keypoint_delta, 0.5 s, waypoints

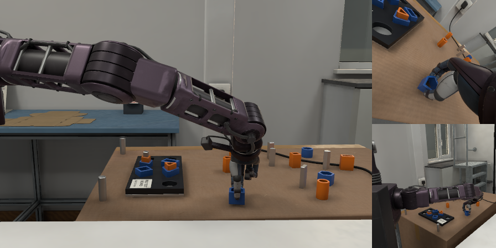R 120 291 720, 0 100 0, 16 0 99, 31, tips 13 15 104, 20 59 105, 5 59 105, -8 34 51, -17 33 46. Base. Camera 321, 0 19 98, 100 -1 0

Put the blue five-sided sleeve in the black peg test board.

R479425541491500517506500482t501508499i499496500m500496499r500501497l500501498 B500500500
